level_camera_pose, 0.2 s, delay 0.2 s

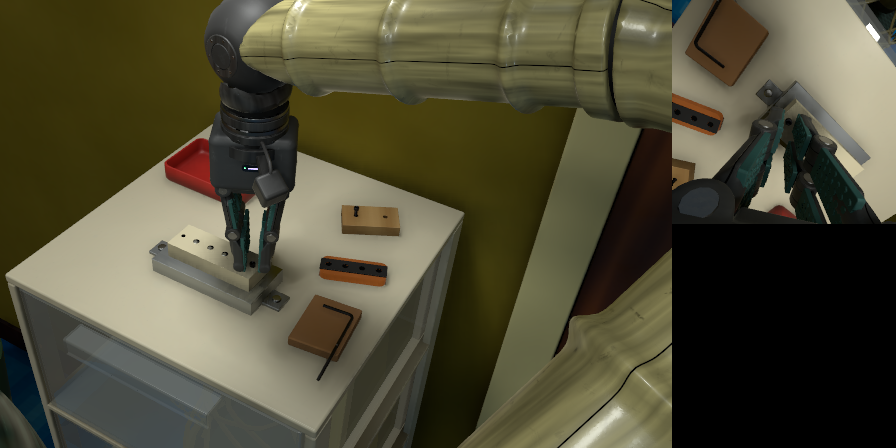R -51 512 592, 0 100 0, -100 0 1, 13. Camera 1446, 4 63 78, 100 -7 0
R487628398500600500400500501013

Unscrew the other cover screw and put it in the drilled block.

R490628396500600500443500582013
